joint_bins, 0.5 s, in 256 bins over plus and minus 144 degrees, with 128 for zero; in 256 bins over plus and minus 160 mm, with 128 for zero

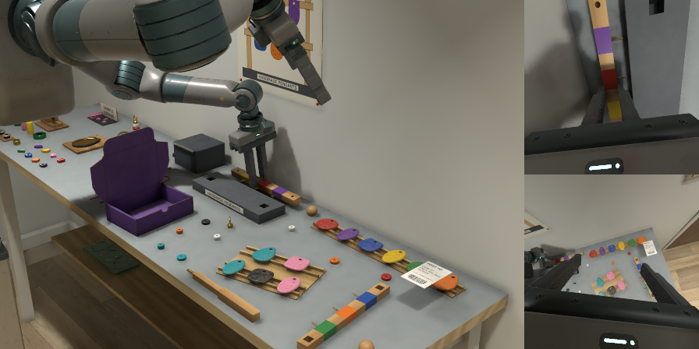R joints 13 99 1 141 81 -67 -107, 478 -410 467, 57 7 -82, -23 -94 -24, 128. L joints 49 14 -65 72 -137 84 -34, 669 73 31, 12 1 -99, -99 -11 -12, 25. Torso joints 874. Base. Camera -295 -1435 826, 50 77 -40, 83 -55 -2

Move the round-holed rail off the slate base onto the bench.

128 128 128 128 128 128 128 255 127 123 128 133 127 135 135 34 128 128 128 128
